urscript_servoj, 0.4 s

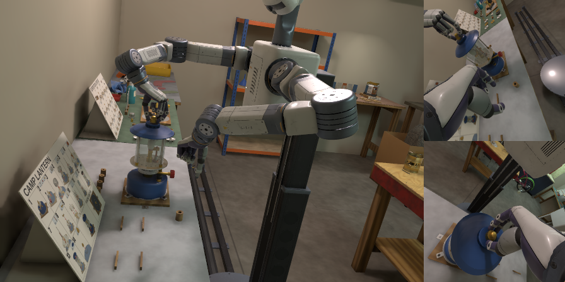R joints 90 9 -96 70 125 -101 -115, 474 3 1134, 0 0 -100, -100 3 0, 21, tips 15 27 125, 24 61 126, 7 64 125, -10 41 65, -22 39 59. L joints 34 91 -56 129 105 -44 -50, 344 278 1062, 0 0 -100, -27 96 0, 27, tips 15 -18 125, 15 -76 125, 6 -43 74, -10 -40 66, -21 -39 60. Torso joints 863. Base. Camera 506 1325 1538, -18 -93 -33, -98 14 15
servoj([1.5640, 0.1489, -1.6702, 1.2225, 2.1749, -1.7624, -2.0140]) # right
rq_move(200) # right
set_thumb([0.015, 0.027, 0.125]) # right
set_index([0.024, 0.061, 0.126]) # right
set_middle([0.007, 0.064, 0.125]) # right
set_ring([-0.010, 0.041, 0.065]) # right
set_little([-0.022, 0.039, 0.059]) # right
servoj([0.5902, 1.5798, -0.9814, 2.2462, 1.8300, -0.7680, -0.8747]) # left
rq_move(184) # left
set_thumb([0.015, -0.018, 0.125]) # left
set_index([0.015, -0.076, 0.125]) # left
set_middle([0.006, -0.043, 0.074]) # left
set_ring([-0.010, -0.040, 0.066]) # left
set_little([-0.021, -0.039, 0.060]) # left
set_torso([0.863])
set_base([0.000, 0.000, 0.0000])

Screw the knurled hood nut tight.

servoj([1.5564, 0.1763, -1.6606, 1.2395, 2.1859, -1.7160, -1.9352]) # right
rq_move(250) # right
set_thumb([0.016, 0.039, 0.122]) # right
set_index([0.023, 0.055, 0.123]) # right
set_middle([0.006, 0.056, 0.124]) # right
set_ring([-0.010, 0.041, 0.062]) # right
set_little([-0.021, 0.040, 0.056]) # right
servoj([0.5909, 1.5773, -0.9807, 2.2456, 1.8275, -0.7701, -0.8716]) # left
set_thumb([0.015, -0.019, 0.125]) # left
set_ring([-0.010, -0.040, 0.067]) # left
set_base([0.000, 0.000, -0.0001])
